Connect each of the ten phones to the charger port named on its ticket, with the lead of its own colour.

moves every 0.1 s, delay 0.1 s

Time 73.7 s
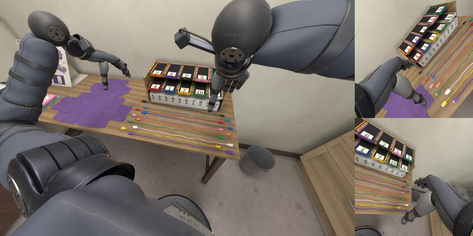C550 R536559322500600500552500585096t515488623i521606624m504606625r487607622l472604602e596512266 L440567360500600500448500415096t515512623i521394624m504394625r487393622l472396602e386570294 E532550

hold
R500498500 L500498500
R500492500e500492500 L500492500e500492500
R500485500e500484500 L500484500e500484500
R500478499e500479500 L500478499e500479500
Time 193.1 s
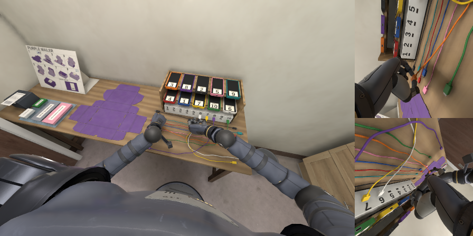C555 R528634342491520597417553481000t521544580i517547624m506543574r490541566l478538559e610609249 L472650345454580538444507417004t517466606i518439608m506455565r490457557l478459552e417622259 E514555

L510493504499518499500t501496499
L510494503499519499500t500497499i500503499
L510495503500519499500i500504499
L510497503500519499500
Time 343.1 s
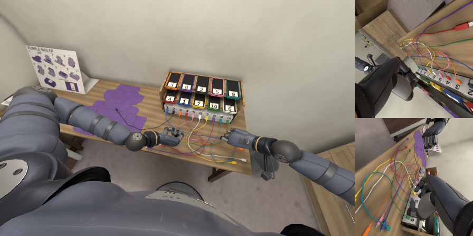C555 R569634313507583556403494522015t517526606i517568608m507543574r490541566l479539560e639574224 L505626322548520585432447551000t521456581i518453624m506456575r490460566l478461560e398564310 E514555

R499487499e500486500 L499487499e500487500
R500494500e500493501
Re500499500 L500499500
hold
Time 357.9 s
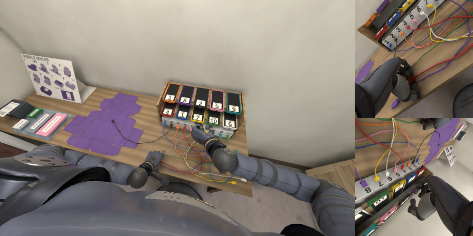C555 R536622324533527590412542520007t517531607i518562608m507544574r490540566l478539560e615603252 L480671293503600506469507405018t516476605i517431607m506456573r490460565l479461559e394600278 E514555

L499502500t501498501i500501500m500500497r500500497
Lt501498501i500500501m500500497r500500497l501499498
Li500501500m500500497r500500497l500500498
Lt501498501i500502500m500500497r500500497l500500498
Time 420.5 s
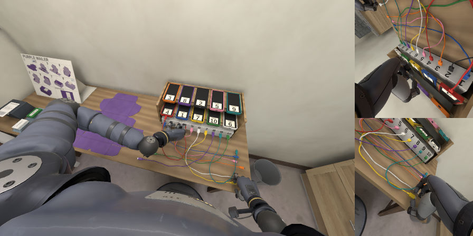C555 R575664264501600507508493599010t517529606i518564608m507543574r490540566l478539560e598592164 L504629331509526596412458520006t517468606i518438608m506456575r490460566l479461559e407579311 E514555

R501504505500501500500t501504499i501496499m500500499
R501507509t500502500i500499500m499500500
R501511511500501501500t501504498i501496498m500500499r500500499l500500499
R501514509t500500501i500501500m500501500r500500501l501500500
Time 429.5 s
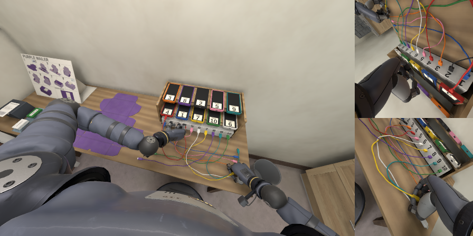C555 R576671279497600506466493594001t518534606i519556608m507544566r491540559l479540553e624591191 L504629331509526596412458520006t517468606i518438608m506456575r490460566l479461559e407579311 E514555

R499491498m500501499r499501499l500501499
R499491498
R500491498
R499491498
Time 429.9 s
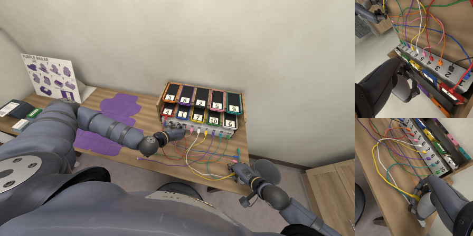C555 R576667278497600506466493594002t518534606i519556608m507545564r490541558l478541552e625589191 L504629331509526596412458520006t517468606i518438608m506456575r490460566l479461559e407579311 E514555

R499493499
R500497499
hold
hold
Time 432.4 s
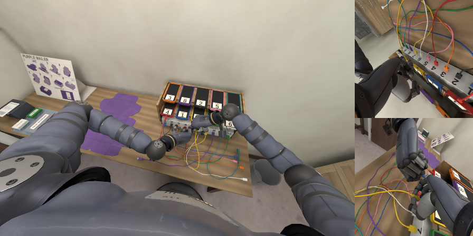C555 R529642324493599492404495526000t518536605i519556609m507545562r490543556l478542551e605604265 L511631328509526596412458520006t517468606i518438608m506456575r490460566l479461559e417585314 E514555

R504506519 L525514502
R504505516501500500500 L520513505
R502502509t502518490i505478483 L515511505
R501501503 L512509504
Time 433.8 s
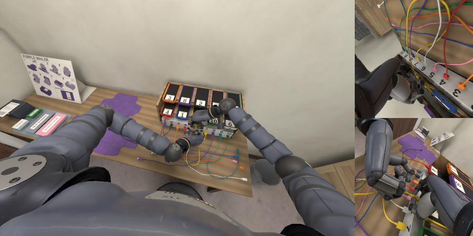C555 R530646335493599492403495523000t518536605i519556609m507545562r490543556l478542551e600603270 L526640329510526596412458521006t517468606i518438608m506456575r490460566l479461559e431592315 E514555

R502500505 L506502508
R501500505 L508503510
R501500505t502518491i505478482 L507504510
R500500504 L506505511
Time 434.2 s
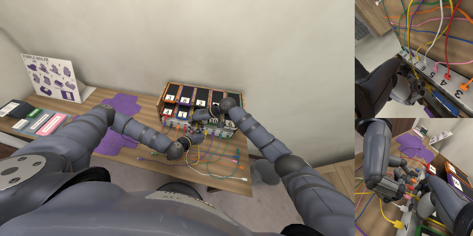C555 R531646338493600493403495525000t518536605i519556609m507545562r490543556l478542551e600602271 L528640331510526596412458521006t517468606i518438608m506456575r490460566l479461559e432592316 E514555

R500499503 L505505510
R501499503 L504505510
L503504509
R501500504 L502503508
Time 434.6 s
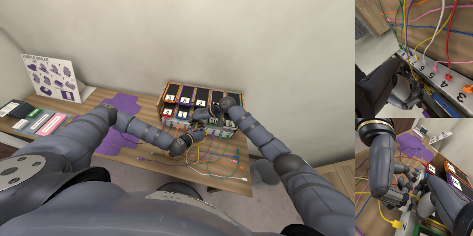C555 R531646339493600493403495525000t518536605i519556609m507545562r490543556l478542551e599602272 L531642336510526596412458521006t517468606i518438608m506456575r490460566l479461559e434591317 E514555

R502500504 L502503507e503497503
R502500505 L501502506
R502500505 L501501504
R502500505
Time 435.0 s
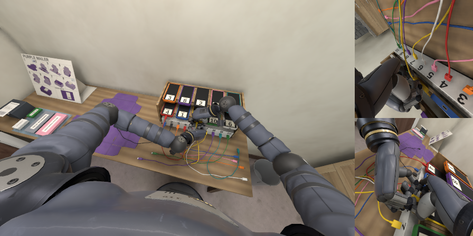C555 R531646340493600493403495525000t518536605i519556609m507545562r490543556l478542551e599602273 L531643339510526596412458521006t517468606i518438608m506456575r490460566l479461559e435590318 E514555

hold
hold
hold
hold
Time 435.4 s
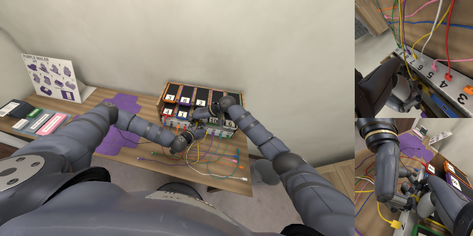C555 R531646340493600493403495525000t519535605i519555608m507545562r490543556l478542551e599602273 L531643339510526596412458521006t517468606i518438607m506456575r490460566l479461559e435590318 E514555

L500501503
Li500499501
hold
Rt500518492i505478481
hold
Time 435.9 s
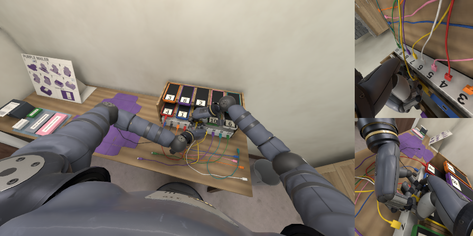C555 R531646340493600493403495525000t519535605i519555608m507545562r490543556l478542551e599602273 L531643339510526596412458521006t517468606i518438608m506456575r490460566l479461559e435590318 E514555

L500500502
L496498496
L491495489
L484491485
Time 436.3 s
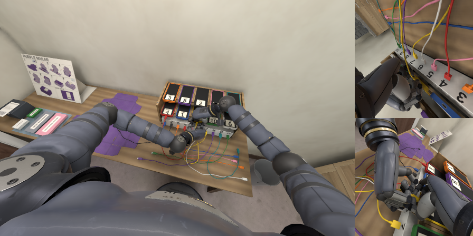C555 R531646340493600493403495525000t519535605i519555608m507545562r490543556l478542551e599602273 L531643339510526596412458521006t517468606i518437608m506456575r490460566l479461559e434590318 E514555

R502500503 L478487485
R501500497 L470485491i500501499
R501500488 L463483496e465483495
R503497476500504500500 L461481499e462478494
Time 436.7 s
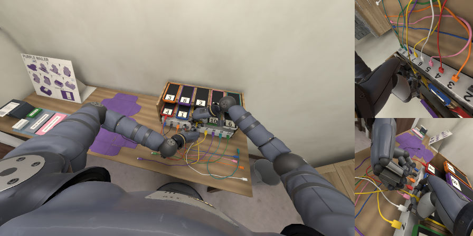C555 R531646339493600494403495525000t518535606i519555609m507545562r490543556l478542551e599602272 L519637332510527596412458521007t517469606i518437608m506456575r490460566l479461559e425588316 E514555

R507493465500509500500 L464482498
R514490457500514500500 L472486498
R519489455500517500500 L480490498
R522493457500519500500 L490495499
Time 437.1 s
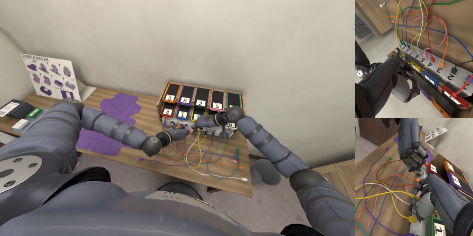C555 R534643326493600495407495536000t517535606i519555609m507545562r490543556l478542551e609604260 L507631332510527596412458521007t517469606i518437608m506456575r490460566l479461559e410580312 E514555

R522499460500519500500
R521505463500519500500 L500500501
R521508464501520499500
R521510465501520499500
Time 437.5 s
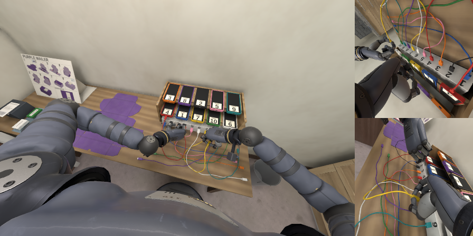C555 R544643307492600498423494564000t517535606i519555609m507545562r490543556l478542551e621602238 L504629331510527596412458521007t517469606i518437608m506456575r490460566l479461559e406579311 E514555

R520511465501519499500
R520511466501519499500
R521511466501519498500
R521511466501519498500
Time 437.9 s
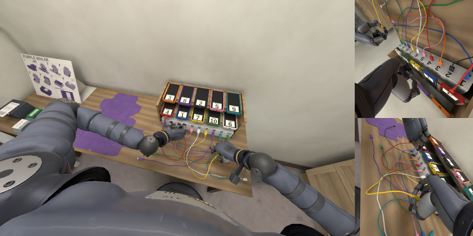C555 R552647294493600502441494581000t517535606i519555609m507545562r490543556l478542551e626598217 L504629332510526596412458521007t517469606i518437608m506456575r490460566l479461559e407579311 E514555

R520511466501520498500
R520511467501520498500
R521513469501519498500
R522516472501519499500
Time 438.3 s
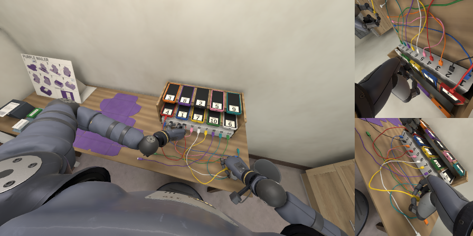C555 R561651280496600506467493594000t517535606i519555609m507545562r490543556l478542551e626591197 L504629332510526596412458521007t517469606i518437608m506456575r490460566l479461559e407579311 E514555

R522519475500520499500
R522521479500520499500
R522522482500519499500
R519521486500515499500
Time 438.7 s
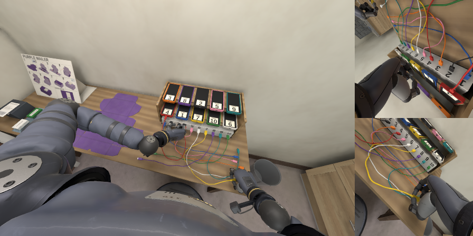C555 R571658270499600507494493600000t517535606i519555609m507545562r490543556l478542551e620588181 L504629332510526596412458521007t517469606i518437608m506456575r490460566l479461559e406579311 E514555

R514520490499511499500
R508517495499507500500t503518492i505478480
R502513498
R500511500
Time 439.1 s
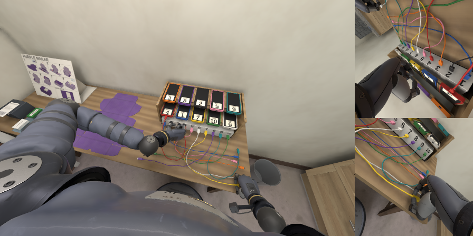C555 R577667266500600507512493599000t517535606i519555609m507545562r490543556l478542551e612590173 L504629332510526596412458521007t517469606i518437608m506456575r490460566l479461559e407579311 E514555

R500511500
R500507500
hold
hold
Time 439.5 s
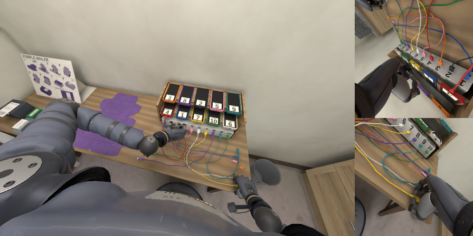C555 R577671265500600507512493599000t518535606i519555608m507545562r490543556l478542551e609592173 L504629332510526596412458521007t517469606i518437608m506456575r490460566l479461559e407579311 E514555

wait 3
L499500499
hold
L500499499
hold
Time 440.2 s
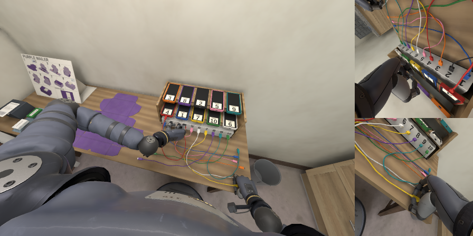C555 R577671265500600507512493599000t518535606i519555608m507545562r490543556l478542551e609592173 L504629331510526596412458521007t517469606i518437608m506456575r490460566l479461559e406579311 E514555

hold
Rt502514494i504482486
Rt500505498i501493496
Rt500499500i500501500
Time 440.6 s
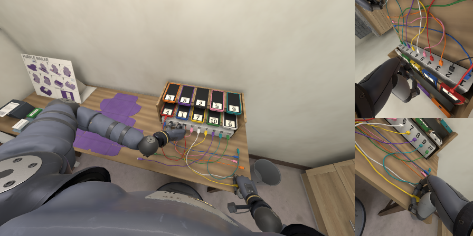C555 R577671265500600507512493599000t518535606i519555608m507545562r490543556l478542551e609592173 L504629331510526596412458521007t517469606i518437608m506456575r490460566l479461559e406579311 E514555

Rt500498500i500502500
Rt500497500i500503500
Rt500495501i500503499
Rt500494501i499508499m500499505r500499502l501498503
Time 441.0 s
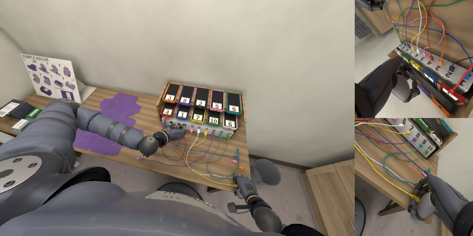C555 R577671265500600507512493599005t518531607i518558609m507545562r490543556l478542551e609592173 L504629331510526596412458521007t517469606i518437608m506456575r490460566l479461559e407579311 E514555

Rt500498499i499506499m500499506r500498506l500499503
Rt500501499m499500507r500498506l501498506
Rm499500506r500499503l500499504
Rm500500505r500500502l500500502
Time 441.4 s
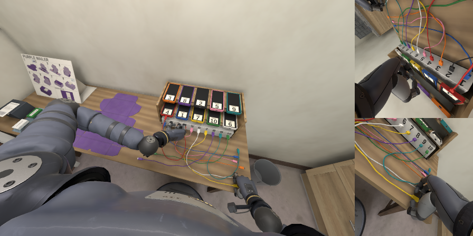C555 R577671265500600507512493599011t518528606i518565608m506544569r490541562l478540555e609592173 L504629331510526596412458521007t517469606i518437608m506456575r490460566l479461559e407579311 E514555

Rr500500502l500500502
Rm500500502
Rr500500502
Rr500500502l501500501
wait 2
R500503500500501500500
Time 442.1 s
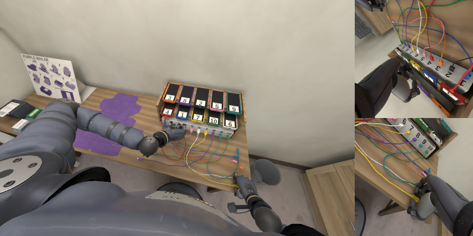C555 R577671265500600507512493599010t518529606i518565608m506544574r490540566l479539559e609592173 L504629331510526596412458521007t517469606i518437608m506456575r490460566l479461559e407579311 E514555

R499505500500502500500
R499504500
R500503500500501500500
L500501500
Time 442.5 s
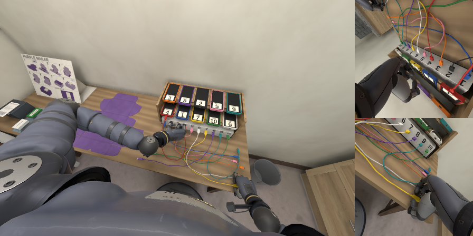C555 R577672266500600507514493599010t517530605i518565608m506544574r490540566l479540559e608593172 L504629331510526596412458521007t517469606i518437608m506456575r490460566l479461559e407579311 E514555

Rt501499502
hold
Rt502499502
Rt501503502i500496500
Rt501504501i501495500
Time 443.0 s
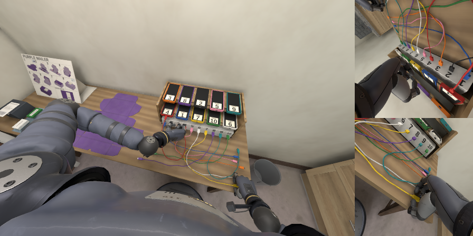C555 R577672266500600507514493599010t517530605i518565608m506544574r490540566l479540559e608593172 L504629331510526596412458521007t517469606i518437608m506456575r490460566l479461559e407579311 E514555

Ri501495500
Ri501495500
Ri500495500
Rt500502501i500495500
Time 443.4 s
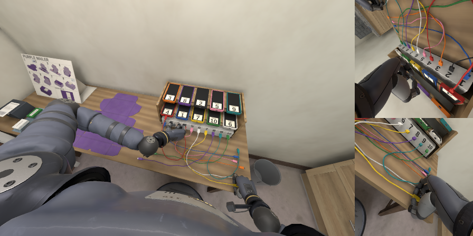C555 R577672266500600507514493599003t517533606i519559608m506544574r490540566l479540559e608593172 L504629331510526596412458521007t517469606i518437608m506456575r490460566l479461559e407579311 E514555

Rt501499500i500499499
Rt501501499i501498498m500500498r500500498l500500498
Rm500500497r500500497
Rt500503500i500497499m500500497r500500497l500500497
Rt500502500m500500497r500500497
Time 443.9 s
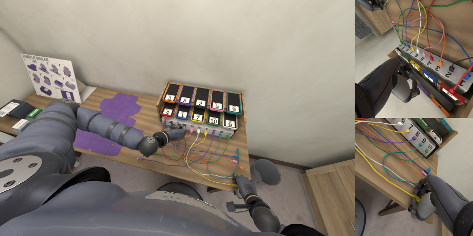C555 R577672266500600507514493599002t517534605i519557607m506544573r490540565l479540558e608593172 L504629331510526596412458521007t517469606i518437608m506456575r490460566l479461559e407579311 E514555

Ri500496499m500500497r500500497l501501498
Rm500500497r500500497l501501498
hold
Rm500500497r500501498l500500498
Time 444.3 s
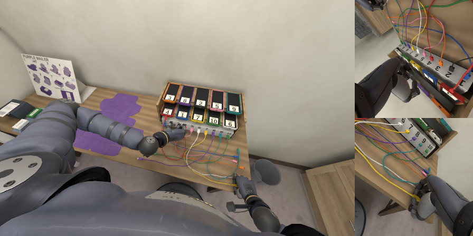C555 R577672266500600507514493599001t517534605i518558608m506544568r490540560l479540554e608593172 L504629331510526596412458521007t517469606i518437608m506456575r490460566l479461559e407579311 E514555

R501499500
R501495500
R500491500m500501499r500501498l500501499
R500489500
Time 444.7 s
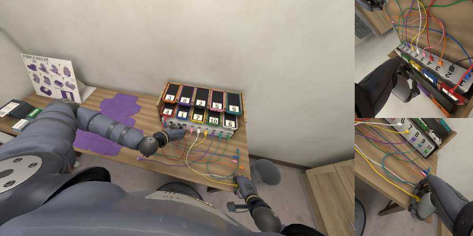C555 R577670265500600507514493599001t517534606i518557608m506544565r490541559l479540553e608593172 L504629331510526596412458521007t517469606i518437608m506456575r490460566l479461559e406579311 E514555

R500490500
R500491500
R500495500
R500498500
